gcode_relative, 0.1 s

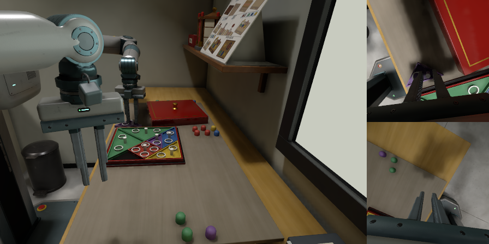R 469 -438 969, 0 0 -100, -95 -32 0, 22. L 477 145 841, 0 1 -100, 99 -17 0, 28. Base. Camera 598 -801 1247, 12 91 -40, 99 -12 4

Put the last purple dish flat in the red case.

T2 G91 G1 X-0.1 Y0.0 Z-0.5 A0.1 B0.2 C0.0 S28.0
